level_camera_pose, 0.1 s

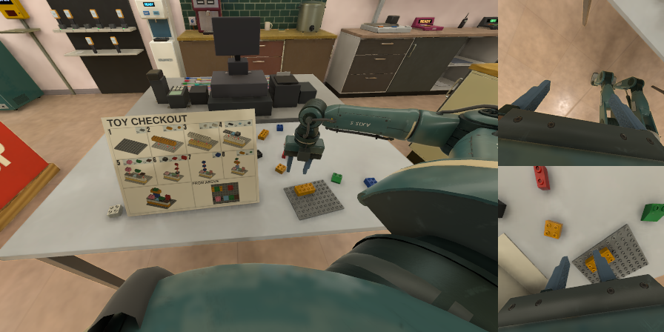R 165 428 418, -1 100 0, 99 1 -17, 45. L -462 252 -70, 0 100 0, 88 0 48, 110. Base. Head -29 45. Camera 500, 0 70 71, 100 0 0
R541607354499600500599501483045 L385563233500600500588500548110 B500500500 E500500

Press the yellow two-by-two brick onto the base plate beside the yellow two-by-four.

R538606359499600500595501468045 E501500
